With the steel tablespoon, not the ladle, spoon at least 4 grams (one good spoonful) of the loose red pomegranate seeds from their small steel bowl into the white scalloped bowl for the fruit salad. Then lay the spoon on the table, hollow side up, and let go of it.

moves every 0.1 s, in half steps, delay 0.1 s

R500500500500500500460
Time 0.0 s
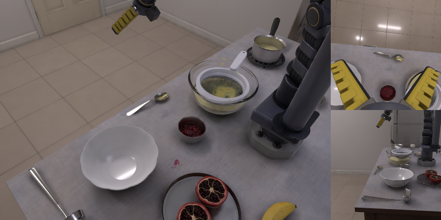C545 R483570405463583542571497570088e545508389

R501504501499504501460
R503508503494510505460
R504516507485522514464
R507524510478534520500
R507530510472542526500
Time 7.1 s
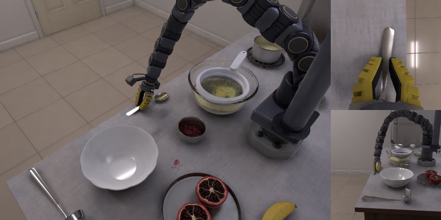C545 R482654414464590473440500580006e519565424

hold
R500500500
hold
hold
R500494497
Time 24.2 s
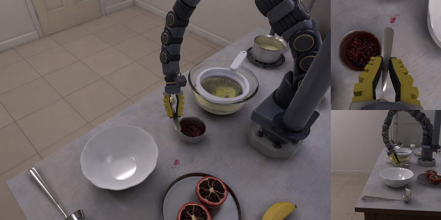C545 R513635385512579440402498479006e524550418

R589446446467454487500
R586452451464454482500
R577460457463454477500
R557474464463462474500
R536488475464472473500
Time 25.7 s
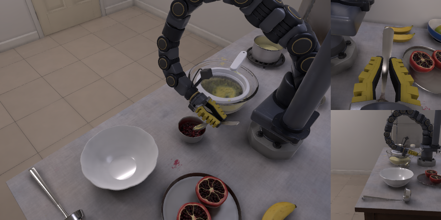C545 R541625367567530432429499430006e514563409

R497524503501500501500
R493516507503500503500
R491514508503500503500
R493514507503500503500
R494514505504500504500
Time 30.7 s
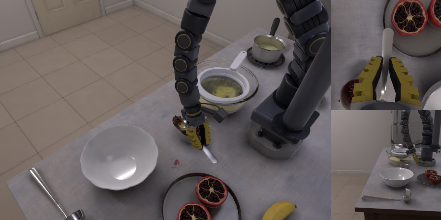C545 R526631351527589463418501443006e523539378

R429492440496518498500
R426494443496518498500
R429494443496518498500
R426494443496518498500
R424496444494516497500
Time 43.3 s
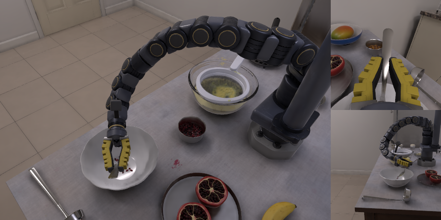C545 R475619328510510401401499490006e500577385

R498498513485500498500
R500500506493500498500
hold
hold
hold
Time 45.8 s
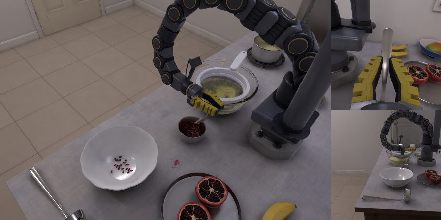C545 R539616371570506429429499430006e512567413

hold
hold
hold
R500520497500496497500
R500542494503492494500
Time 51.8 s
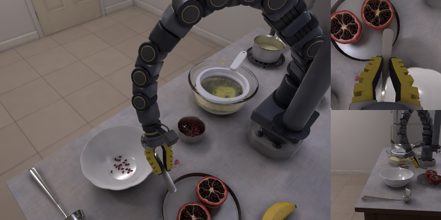C545 R500628330523584451409501459006e513544364

R428492455479514492500
R436486463469514487500
R449486477460512486500
R465482494454508485500
R477480508454504485500
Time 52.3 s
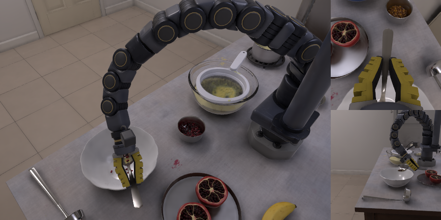C545 R483625321524565428405501469006e503555367

R484480515453502484500
R486480521453502484500
R489482526454502485500
R488484528454502485500
R490490528458502487500
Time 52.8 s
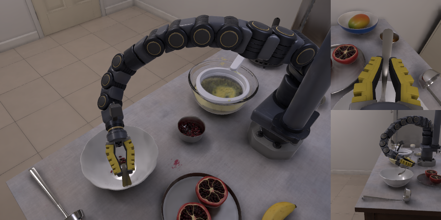C545 R479619326528524407404501471006e498571380

R493494525464500490500
R495496518475500493500e493546522
R495496510485500495500e494526517
R498498504
hold
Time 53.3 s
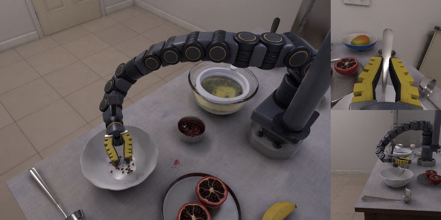C545 R478618331529498404404500471006e497586386

R500500500500500500500
hold
hold
R500500500
hold
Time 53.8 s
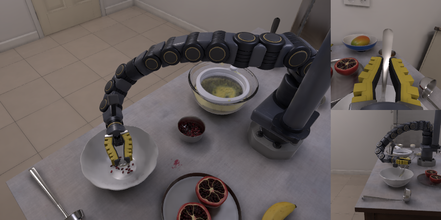C545 R478618331529498404404500471006e497586387

R501496499
R506488497504500502500
R520472501510498505500
R542454510515494505500
R570452526518490505500
R593468545517486506500
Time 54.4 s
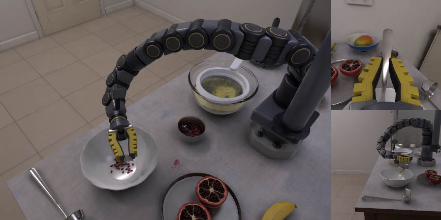C545 R483612332531505405405500469006e498575388

R605482558510482505500
R606494565506480503500
R605504569500476500500
R602508572497474500500
R600514576494472497500
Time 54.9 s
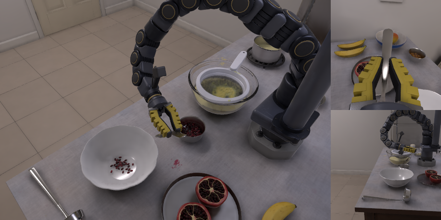C545 R510608347545515412411500455006e508559400

R596518578492470494500
R586528573490468493500
R568538565489468491500
R543536547490476493500
R520526525495486494500
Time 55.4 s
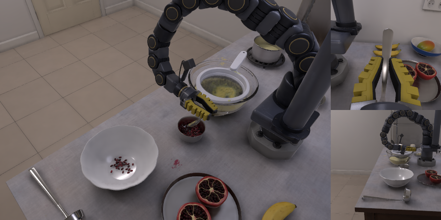C545 R534614366568506427426500432006e510565408

R508516509497494497500
R501506501
hold
hold
R500504500
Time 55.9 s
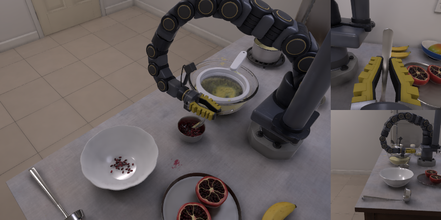C545 R537618369572502431431500428006e508571409

R500520500503498500500
R501538499507494499500
R500544497
R499540499
R496528504
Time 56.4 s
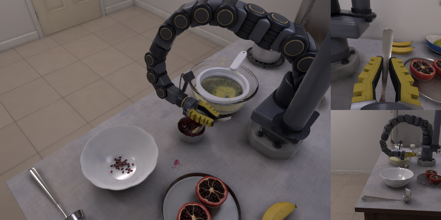C545 R536626369574504433433502426006e507576407

R494518508
R493516507503500503500
R494516505505500506500
R496516504508500509500
R497516503509500510500
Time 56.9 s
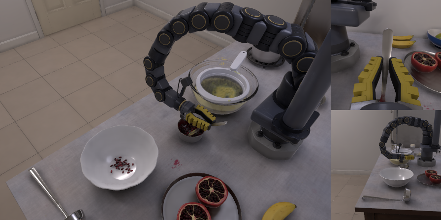C545 R535631370574508433433502426006e506581408

R497514503509500510500
R497512503508500509500
R499510501508500509500
R501508499508500509500
R501508499508500509500
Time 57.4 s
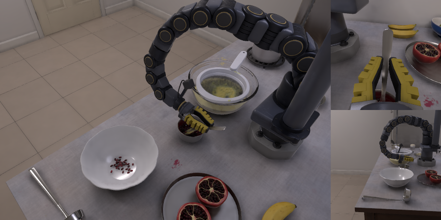C545 R534635371573520434433503426006e506578407

R499510501508500509500
R499512501509500510500
R500514500511500512500
R503518497514500515500
R507520493516500518500
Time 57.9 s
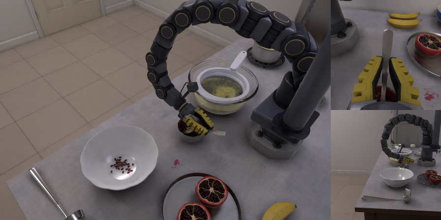C545 R534638371570533437432503426006e507575406

R510520491518500519500
R510518491518500519500e508472471
R509514492519500521500e511470468
R510512493519500521500
R507510490522500524500
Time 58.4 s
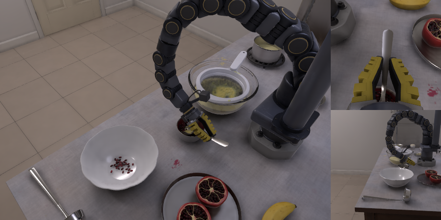C545 R537643368562555444432503427006e509568400

R510508491524500526500
R509506492526500528500
R506502495526500528500
R506498495523500525500
R506492495522500524500
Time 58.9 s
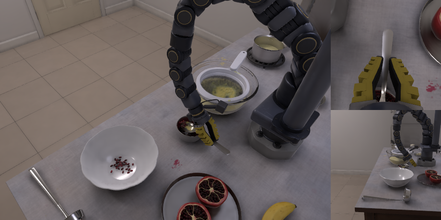C545 R539644366545579460431503428006e515557391

R509482492519500518500
R509474492514500515500
R506482495508500509500
hold
R500500500
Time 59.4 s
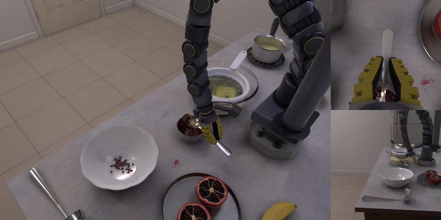C545 R540640365534589471430503428006e522547383

hold
hold
hold
hold
hold
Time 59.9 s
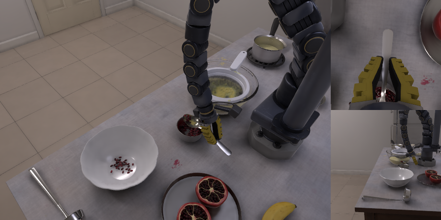C545 R541640365534589470430503428006e522547383

R500498500
R497494497
R495490494499502499500
R484482485497506497500
R471472475494510497500
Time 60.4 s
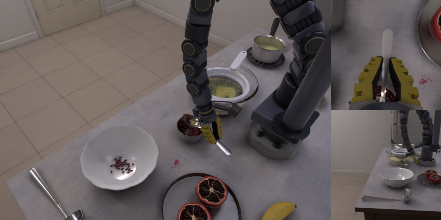C545 R540639364534589469429503429006e522546382

R456468459493516495500
R443470447495518494500
R437476441496520496500
R432482441496520498500
R432488441497518497500
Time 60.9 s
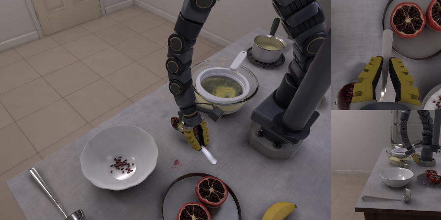C545 R526631351532586460419503441006e521541374

R429492440497518497500
R429494443496518498500
R427494442494518500500
R426494443494518497500
R426494446494518497500
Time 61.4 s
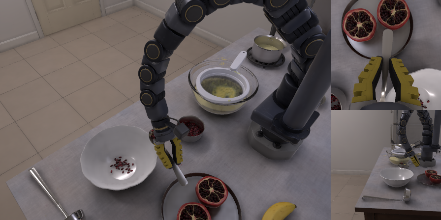C545 R506629335527583452411503455006e514543365

R424494447489516497500
R426494449480516494500
R430488456471516489500
R440486468462514486500
R455482487457510485500
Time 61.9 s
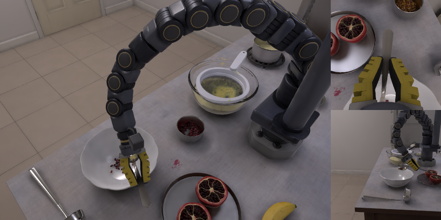C545 R486626322525571434405503468006e505552364

R472478502451506485500
R482478513450504484500
R486480521450502484500
R489482526450502484500
R488482528451502485500
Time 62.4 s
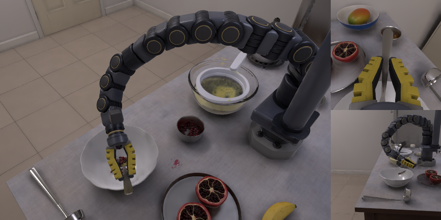C545 R480621324529531409405503470006e498569378

R490490528455500487500
R492492527462500489500
R494496520473500492500
R495498510483500496500e496532517
R498498504492500497500
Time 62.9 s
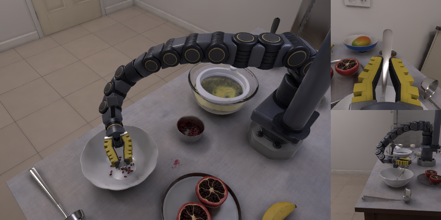C545 R478618331530496405405502470006e496587386

R500498503
hold
hold
hold
hold
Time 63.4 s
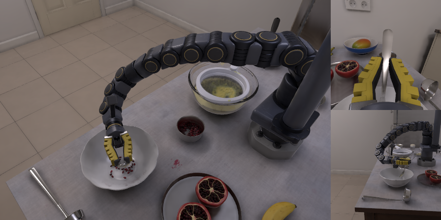C545 R478618331530493405405502470006e496589388

R500498500501500501500
R502492496506502503500
R506484492511502503500
R510472491525506507500
R513468493539516510500
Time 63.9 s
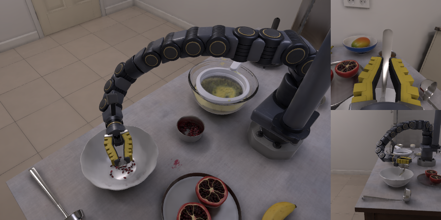C545 R478616330529500404404502471006e496584388

R514472509548526510500
R514486530548534508500
R511502553547540503500
R507514570544544500500
R503526586541548497500
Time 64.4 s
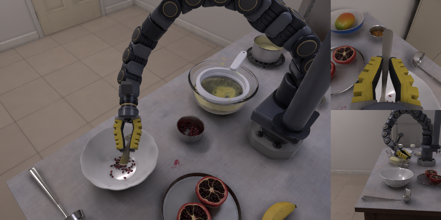C545 R482612338499542409400503503006e507553390

R502532599537550496500
R500536606531548493500
R501538608529544490500
R501538608523542490500
R503540609520538490500
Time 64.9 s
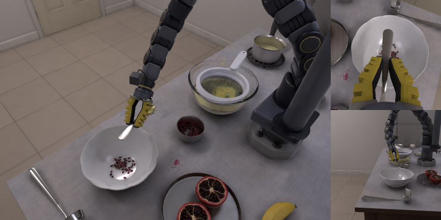C545 R482621366467568434411501546006e520544403

R507542608517536489500
R508544607515534489500
R510550605512532489500
R511556601510528491500
R510564588507524493500
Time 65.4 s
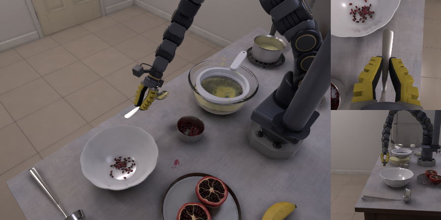C545 R485634395457579456431502572006e527549418

R511572571506520495500
R509568546504512496500
R502556523503506497500
R500542508
R500526503
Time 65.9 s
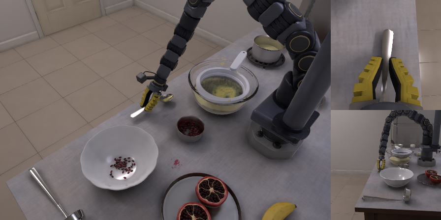C545 R487651409455582465440501580006e528563428

R501516499
R501510499
hold
hold
hold
R500500500500500500534
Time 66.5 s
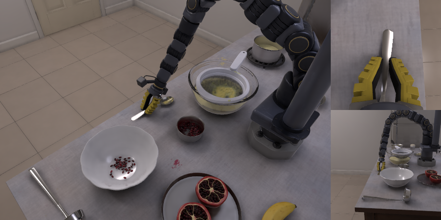C545 R487654409455582465440501580006e528567429

hold
hold
hold
hold
hold
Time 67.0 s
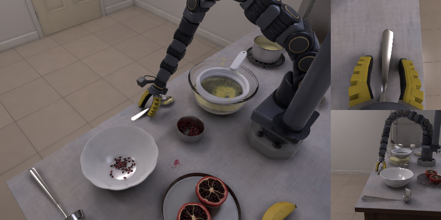C545 R487654409455582465440501580042e528567429

hold
hold
R500496500
R501492501
R506476503
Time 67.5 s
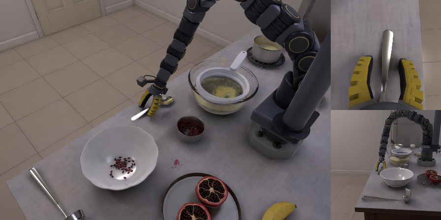C545 R487653409455582465440501580042e528567429

R511454509
R515430513
R519408518
R523402519
R523402519
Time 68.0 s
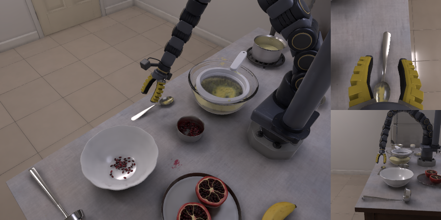C545 R491636412455582465440501580042e533553429

R518418516
R512444513
R507468505
R503488503
hold
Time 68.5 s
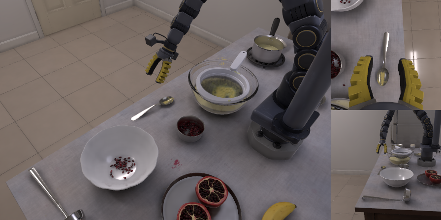C545 R495620415455582465440501580042e539536425

R500500500
hold
hold
hold
hold
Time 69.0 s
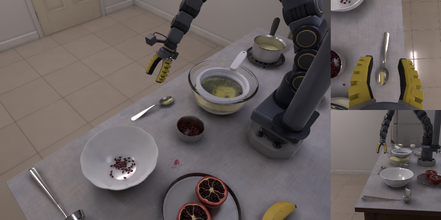C545 R495620415455582465440501580042e539535425

hold
hold
hold
hold
hold
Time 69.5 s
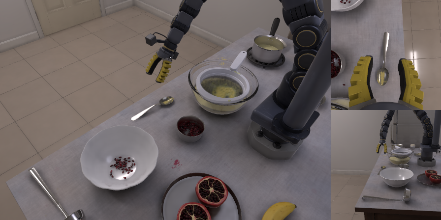C545 R495620415455582465440501580042e539535425

done
